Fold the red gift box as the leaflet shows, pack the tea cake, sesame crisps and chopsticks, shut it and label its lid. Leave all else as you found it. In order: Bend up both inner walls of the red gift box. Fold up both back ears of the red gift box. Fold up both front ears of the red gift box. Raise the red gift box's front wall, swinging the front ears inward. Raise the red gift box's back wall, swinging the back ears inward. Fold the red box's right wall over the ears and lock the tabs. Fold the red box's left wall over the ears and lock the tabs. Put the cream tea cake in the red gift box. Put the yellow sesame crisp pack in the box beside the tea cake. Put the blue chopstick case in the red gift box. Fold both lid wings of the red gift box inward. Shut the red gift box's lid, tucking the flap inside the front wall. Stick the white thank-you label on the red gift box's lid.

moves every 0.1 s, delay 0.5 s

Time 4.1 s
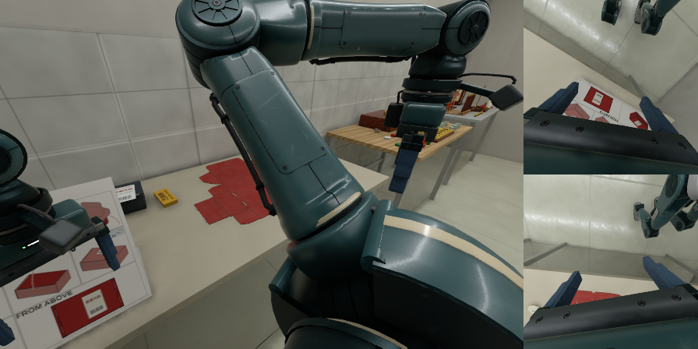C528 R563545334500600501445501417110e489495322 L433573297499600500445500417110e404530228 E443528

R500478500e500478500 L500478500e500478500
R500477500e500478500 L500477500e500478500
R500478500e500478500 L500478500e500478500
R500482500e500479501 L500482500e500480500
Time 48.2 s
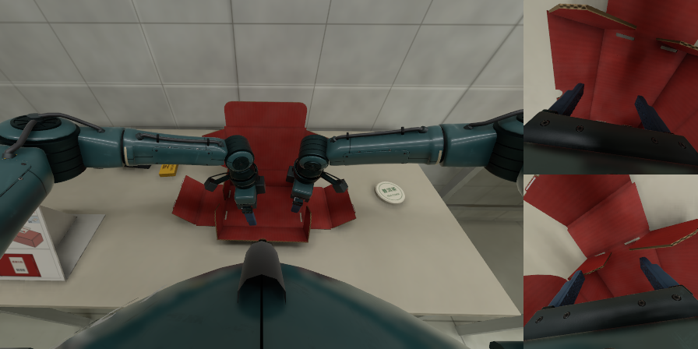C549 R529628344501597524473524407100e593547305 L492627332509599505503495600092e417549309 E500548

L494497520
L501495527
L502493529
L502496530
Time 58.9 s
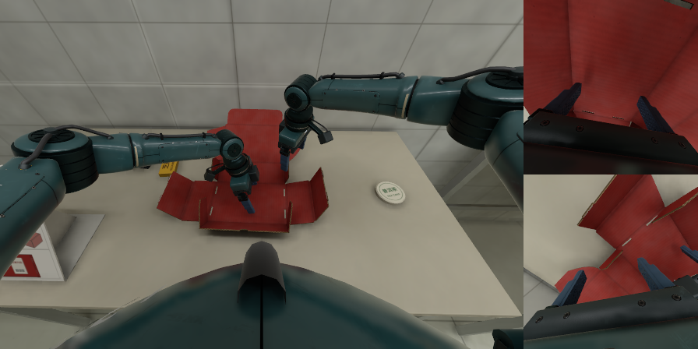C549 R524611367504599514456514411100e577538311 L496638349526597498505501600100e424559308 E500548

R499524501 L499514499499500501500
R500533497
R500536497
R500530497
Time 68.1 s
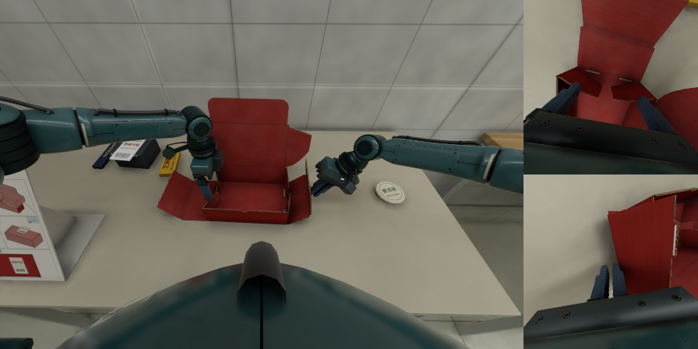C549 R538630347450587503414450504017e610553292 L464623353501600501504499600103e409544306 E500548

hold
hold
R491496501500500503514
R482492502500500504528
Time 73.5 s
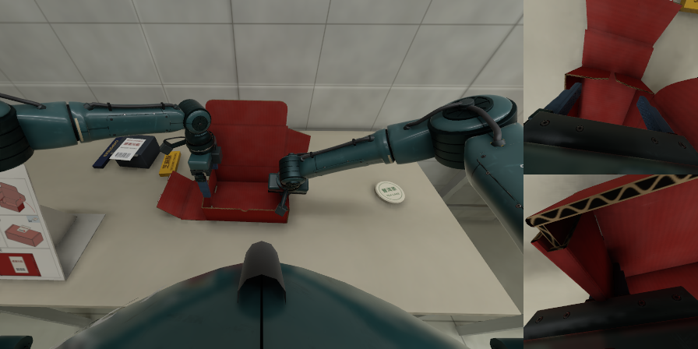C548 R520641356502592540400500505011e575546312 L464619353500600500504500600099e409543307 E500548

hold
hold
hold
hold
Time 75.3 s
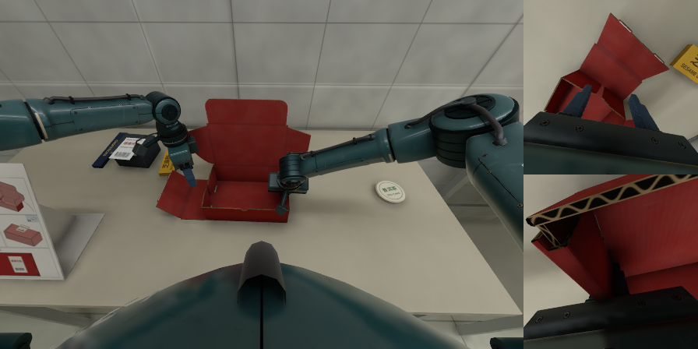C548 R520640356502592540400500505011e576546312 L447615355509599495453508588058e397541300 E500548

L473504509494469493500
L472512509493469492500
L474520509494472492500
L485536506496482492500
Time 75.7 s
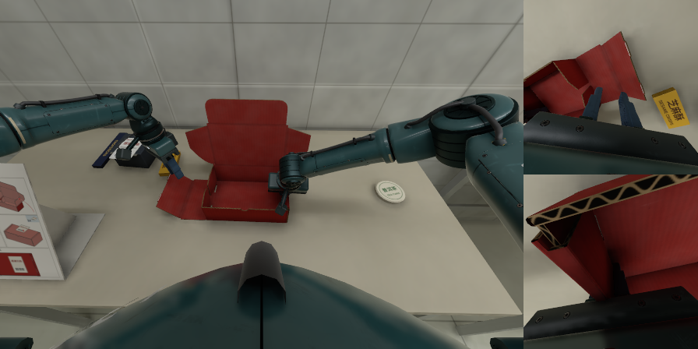C548 R520640356502592540400500505011e575546312 L436616357522597493420522556022e392544295 E500548

L499548504498493492500
L517547502499499494500e515524508
L529535502500500496500
L533520502500500497500
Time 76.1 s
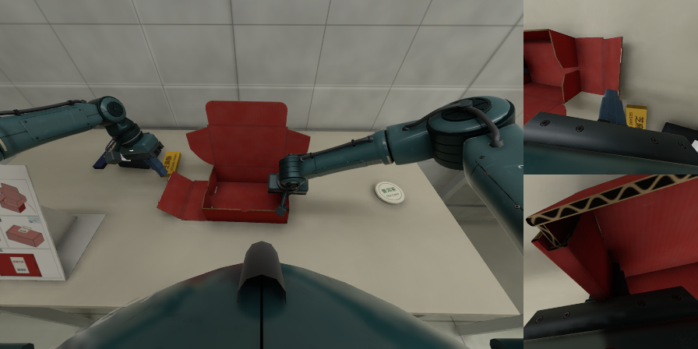C548 R520642356502592540400500505011e575547312 L424620360535594497407535514000e389548291 E500548

L537515499499501497500
L535506499
L518482501500500500510
L515474498500500498509
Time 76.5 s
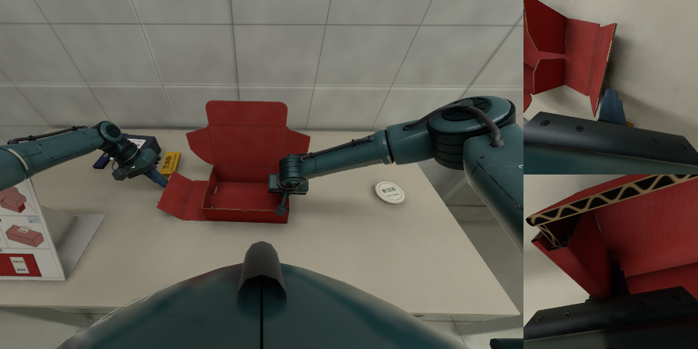C548 R520641356502592539400500505011e575546312 L426636361544590499410544503000e393557293 E500548

L517477495499500497522
L519482493499501494500e493490497
L520486491499501492524e493494495
L521490490498501492500
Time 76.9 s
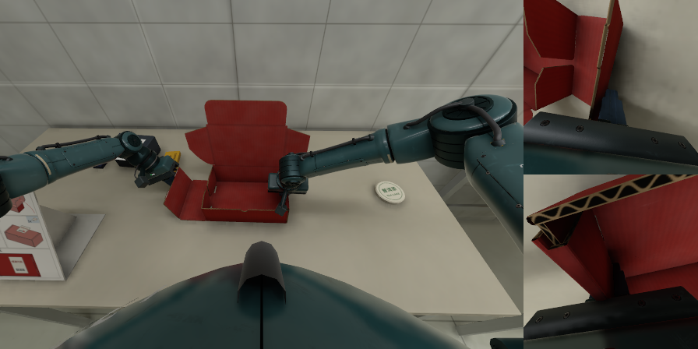C549 R520641356502592539400500505010e575546312 L437637360547588499412547503000e394557294 E500548

L521491491498501493520
L524493493499501500500
L525495494500501507507
L523499497500501511500
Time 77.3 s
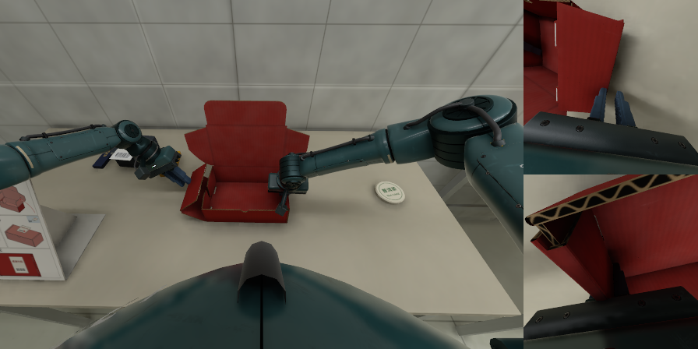C548 R520641356501592539400500504010e575546312 L443627358552586500414552503026e391553292 E500548

L518503500500501511500
L515506502500500511500
L515506502499500510500
L510505502499500506500
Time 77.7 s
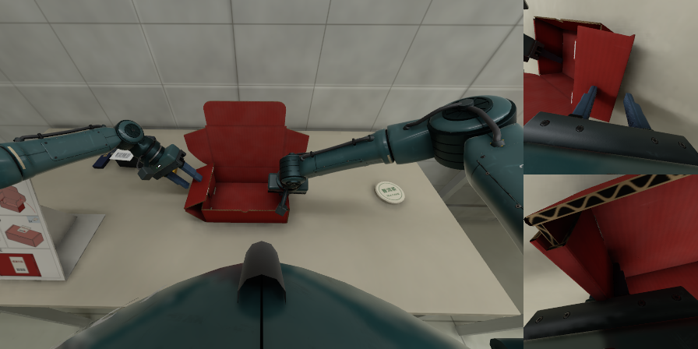C548 R520641356501592539400500504010e576547312 L453623354555583499417555502051e391552292 E500548

hold
hold
hold
L505505502500499507494e509493508
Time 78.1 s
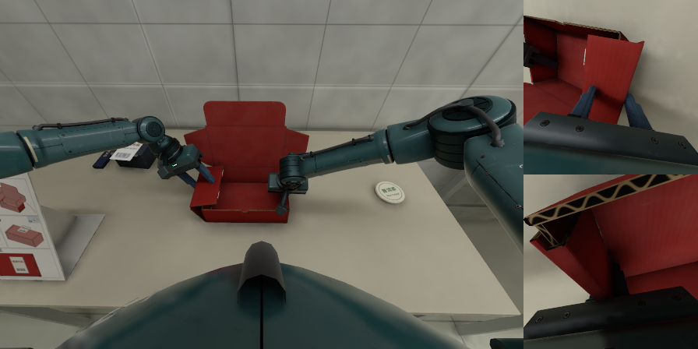C548 R520641356501592539400500504010e575547312 L460623353541591500409541503051e396548298 E500548

L509508502502498514492e518486514
L509511504504498517500
L504515505506498517494
L499518508508498516500
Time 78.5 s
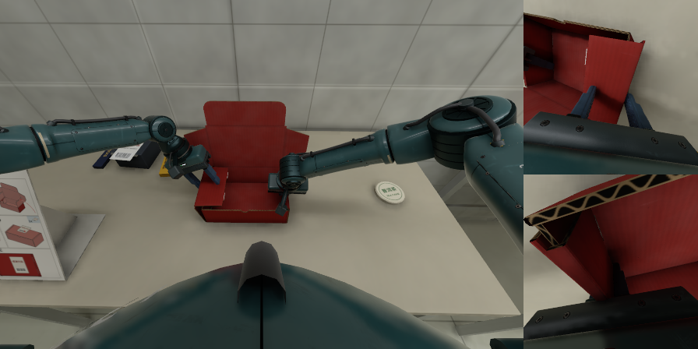C548 R520641356501592539400500504010e575547312 L462623353538593499408538503052e397548298 E500548

L499520510511499514491
L497522513514499510500
L498522514517500505494e506503503
L497521514518500502500e502506501
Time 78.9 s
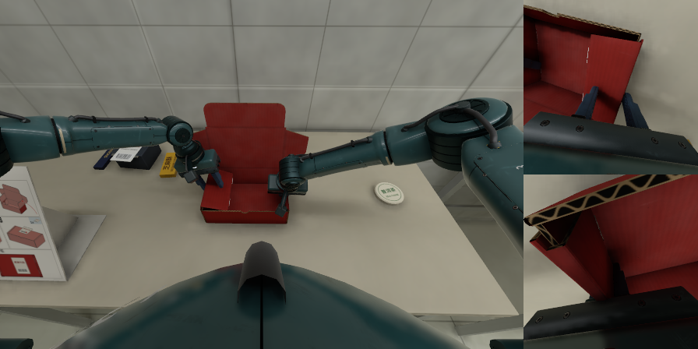C548 R520642356501592539400500504010e575547313 L464628354516598506401516501039e405544304 E500548

L497521514517500500490e499510499
L494518510510500499472
L494515507
L497512506
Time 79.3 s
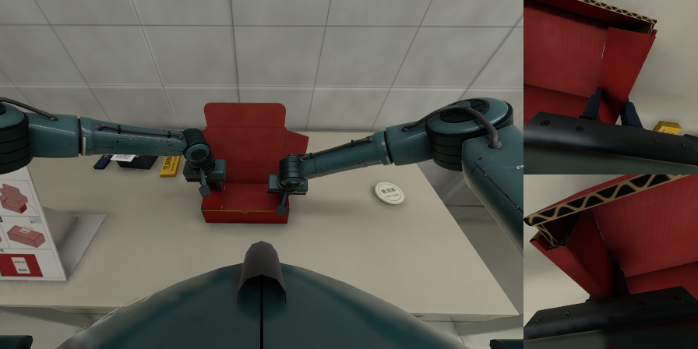C548 R520642356501592539400500504010e575547313 L463634358500597525400500501028e410543307 E500548

hold
L499510505500499500500
hold
hold
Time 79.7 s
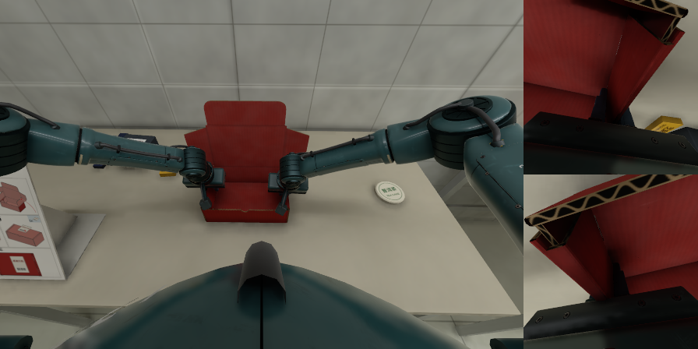C548 R520641356501592539400500504010e576547313 L461636361500591541400500501009e408544306 E500548

L500516505500499500508
L500521505
L499522504
L499521503499500500508
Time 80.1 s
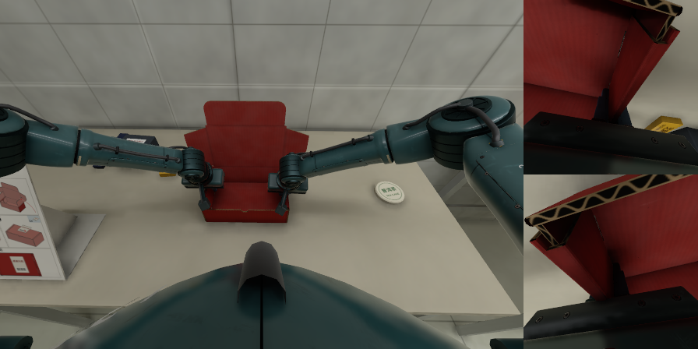C548 R520641356501592539400500504010e575547313 L461637361500591541400500501009e408544306 E500548

L499522503500500500500
L499521504
L499521504
L499521504
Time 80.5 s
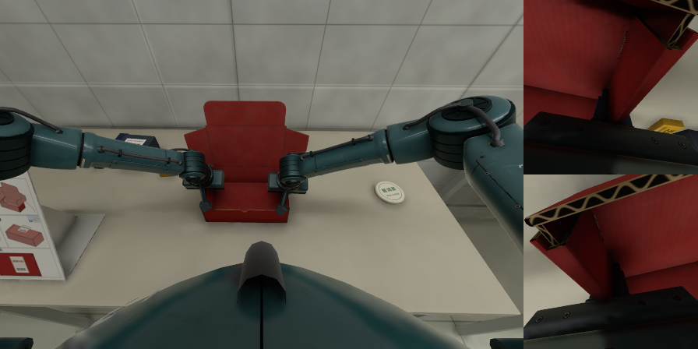C548 R520641357501592539400500504010e575547313 L461639361500591541400500501010e409546307 E500548

hold
hold
hold
hold
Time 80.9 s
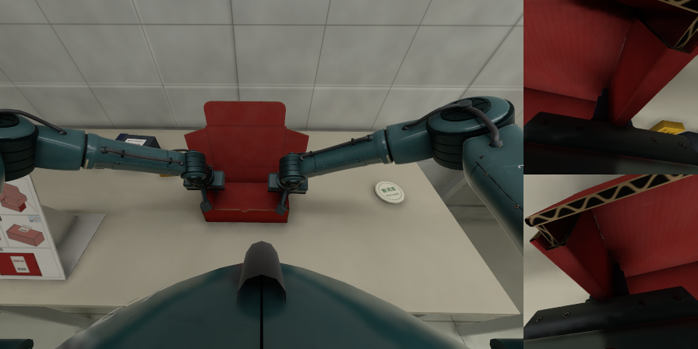C548 R520641357501592539400500504010e575547313 L461640361500592540400500501010e409546307 E500548

R501506502502501499512 L499508504501500500512
R501495502e502493500 L499497504e497494499
R501492503e502492500 L499494505
R500492501502500500500e501493500 L500493502501500500500
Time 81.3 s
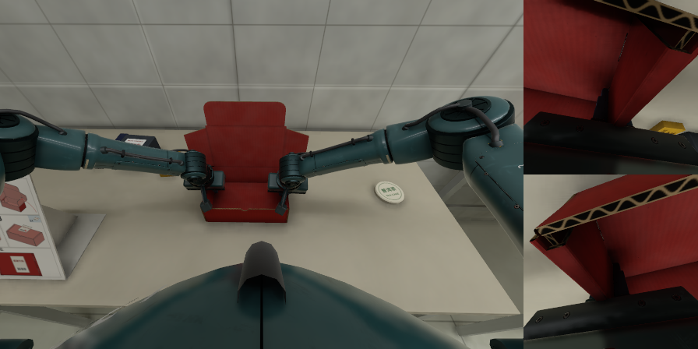C548 R520641357501592539400500504010e575547313 L461640361500592540400500501010e409546307 E500548

R499484497496499501500 L500484497496500500500
R499473494490498501500 L500472494489500500500
R500464490483497501500 L500464490483500500500
R500463487478497500500 L501463488478500500500
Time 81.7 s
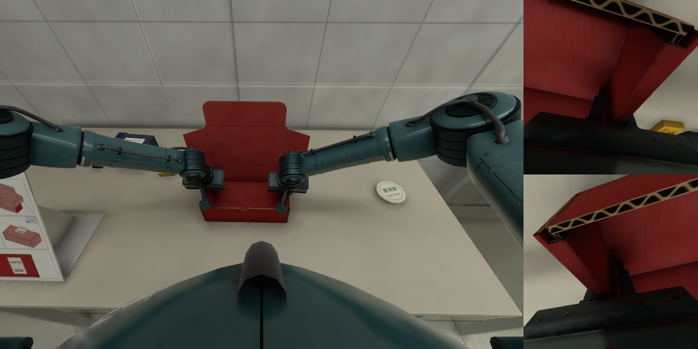C549 R520639355502592539400500505022e576544311 L461638360500592539400500501022e409544305 E500548

R499468488478498501500 L500469489478500500500
R498477490480499501478 L501477491481500499478
R499489494488500501500 L501488494488500500500
R499497498
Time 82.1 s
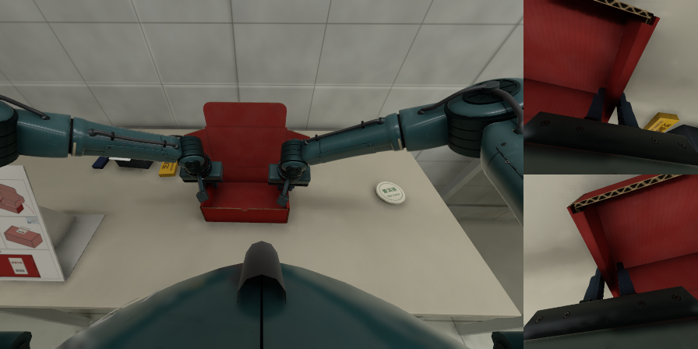C549 R520630353501596527400500503022e579538311 L461628358500596526400500501022e408538305 E500548

hold
hold
hold
hold
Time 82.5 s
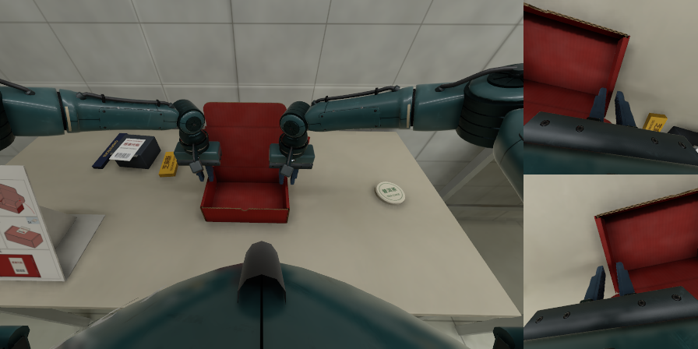C549 R520619349500600501400500501012e579536311 L461618354500600501400500501008e409535306 E500548

R500505500 L500505500
R500509500e496500501 L500509500
R500513500e496504501 L500513500e502505501
R500515500e496508501 L500516500e504504502
R500516500 L500516500
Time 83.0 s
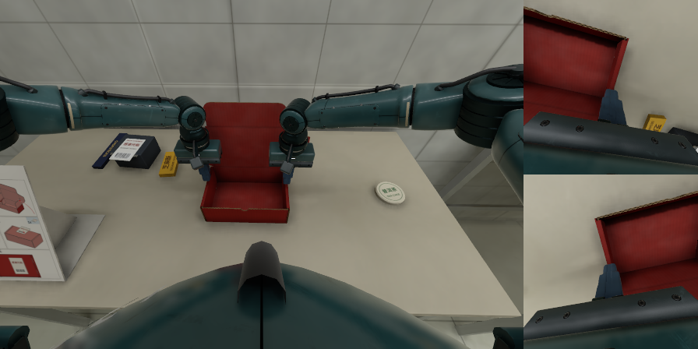C549 R520619349500600500400500501000e579536311 L461618354500600500400500501000e410535306 E500548

R501514501 L499517499
R501517501499500499500 L499520499
R501519501 L499522499
R502520501
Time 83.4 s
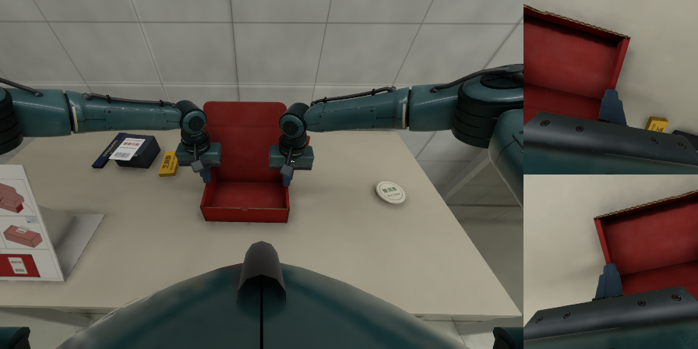C549 R520623349500600500400500501000e578537311 L461622354500600500400500501000e411536307 E500548

R502519501 L499521499
R502510500 L499512499
R502498500 L499501500
R501482500 L499485500
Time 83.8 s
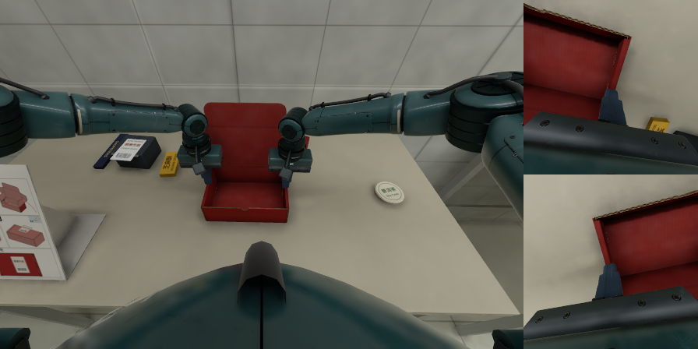C548 R519624351500600501400500501000e576539313 L461622356500600502400500501000e411537309 E500548

R500468500e505481498 L500470500
R500469500e503479498 L500469499
R500481500e503487498 L500481499
R500493501 L500493501
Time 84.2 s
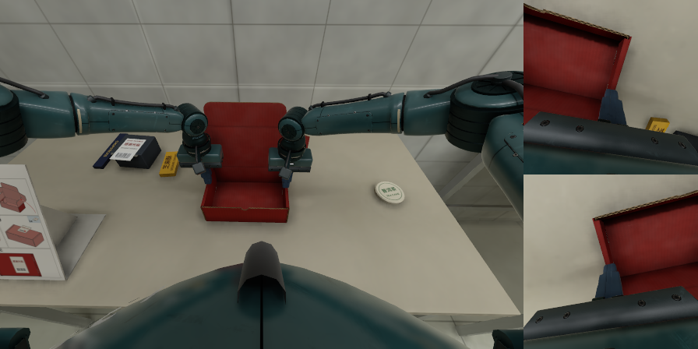C549 R519623349500600500400500501000e577538311 L461621354500600500400500501000e411536307 E500548

hold
hold
hold
hold
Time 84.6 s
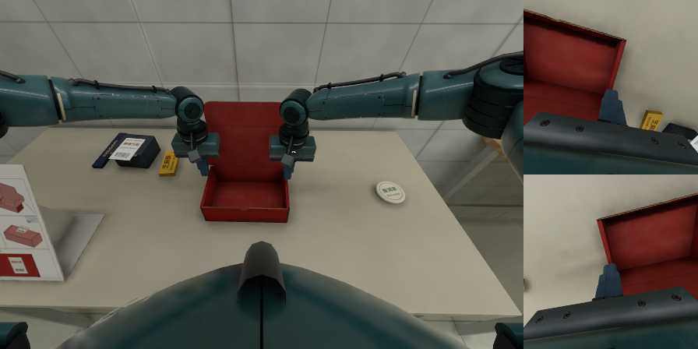C549 R520613349500600500400500501000e579531311 L461611354500600500400500501000e409531305 E500548

hold
L500500499
R500501499 L500500498
L500499498
R501500499 L500500499
hold
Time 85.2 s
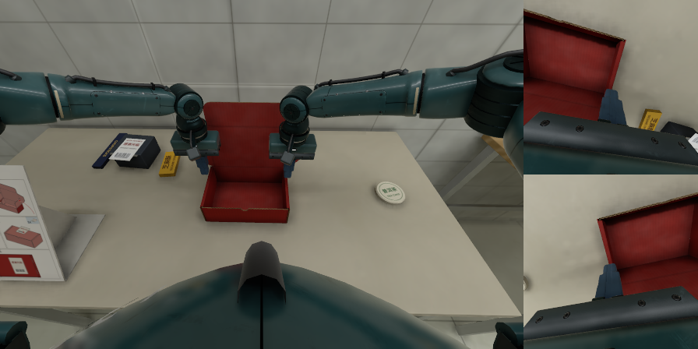C549 R520612349500600500400500501000e579531310 L461611354500600500400500501000e409531305 E500548

R500500500
R501499500500500500540 L497500501501500500540
R508488501502500500540 L482501506506499500540
R519478502503500500540 L464501512511498500540e474495484
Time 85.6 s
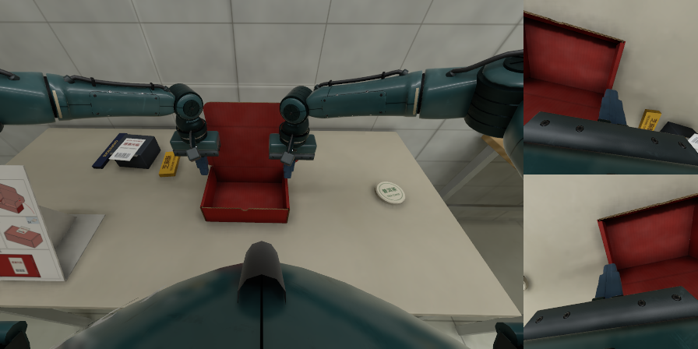C549 R520612349500600500400500501000e579531310 L461611353500600500400500501000e409531305 E500548

R537488504504500500540 L449501517516496500540e466494477
R553507505504500500540 L443501520519496501540
R561518506504500500540e542505480 L441501521520496502540
R561520506504500500540e538505479 L441501521520496502540
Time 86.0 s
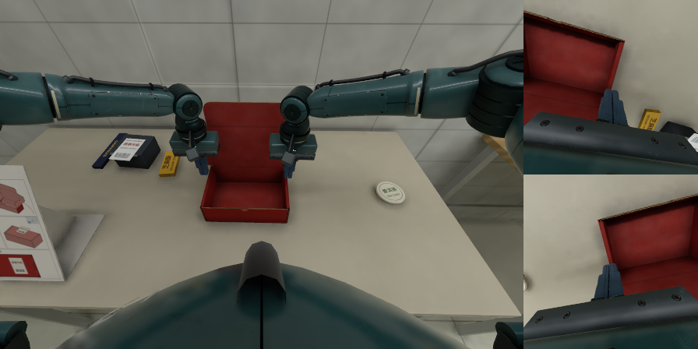C549 R521611349500600501400500501009e581530310 L458611354500600503400500500009e406531304 E500548

R561520506504501500540e535506478 L440500521520496501533
R562520506504501499540 L442502522519496501500e474516472
R561519506504500499540 L454511529516497501500e488522488
R561520506504500500538 L468522538513497501500
